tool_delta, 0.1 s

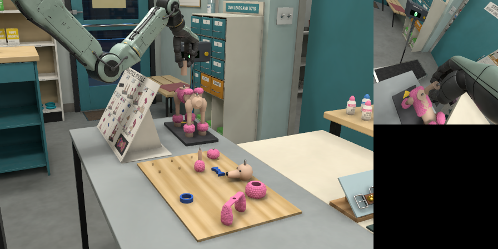R -11 259 1589, 0 100 0, 61 0 79, 17, tips 20 37 149, 31 73 150, 8 72 150, -14 51 67. Camera 1327, 0 32 95, 100 0 0

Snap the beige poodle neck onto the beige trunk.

R500500524500500500485t501514496i499494498m500493497r500500500
